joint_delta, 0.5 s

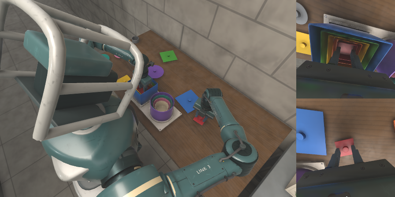R joints 86 11 -107 71 -87 72 39, 516 -32 26, 0 0 -100, 35 -93 0, 35. L joints 75 73 -91 131 -103 82 -112, 326 276 66, 0 0 -100, 15 -99 0, 32. Torso joints 377. Base. Camera 81 -254 811, 26 50 -83, 87 -49 -2

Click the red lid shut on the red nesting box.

R501501501501500501500477 L492498496497489491501504 B500500500
